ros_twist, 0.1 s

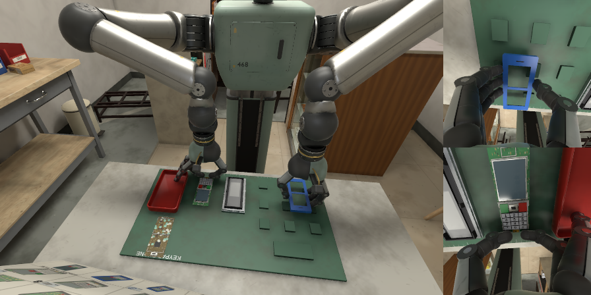R 400 -161 17, -1 0 -100, -7 -100 0, 12, tips 0 -17 130, 23 91 138, 0 13 131, -23 91 138. L 483 108 45, 0 3 -100, -7 -100 -3, 49, tips 0 36 145, 23 -31 147, 0 -31 147, -23 -31 147. Base. Camera 917 -84 543, -79 -4 -62, -5 100 0

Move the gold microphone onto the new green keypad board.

right_twist: {linear: {x: 0.011, y: -0.006, z: 0.063}, angular: {x: 0.00, y: 0.00, z: 0.00}}
right_gripper: {position: 0.014}
right_thumb: {thumb_x: 0.000, thumb_y: 0.000, thumb_z: 0.000}
right_index: {index_x: 0.000, index_y: 0.026, index_z: -0.014}
right_middle: {middle_x: 0.000, middle_y: 0.018, middle_z: 0.001}
right_ring: {ring_x: 0.000, ring_y: 0.024, ring_z: -0.013}
left_twist: {linear: {x: 0.000, y: 0.000, z: 0.000}, angular: {x: 0.00, y: 0.00, z: 0.00}}
left_gripper: {position: 0.034}
left_thumb: {thumb_x: 0.000, thumb_y: 0.000, thumb_z: 0.000}
left_index: {index_x: 0.000, index_y: 0.000, index_z: 0.000}
left_middle: {middle_x: 0.000, middle_y: 0.000, middle_z: 0.000}
left_ring: {ring_x: 0.000, ring_y: 0.000, ring_z: 0.000}
cmd_vel: {linear: {x: 0.000, y: 0.000}, angular: {z: 0.00}}
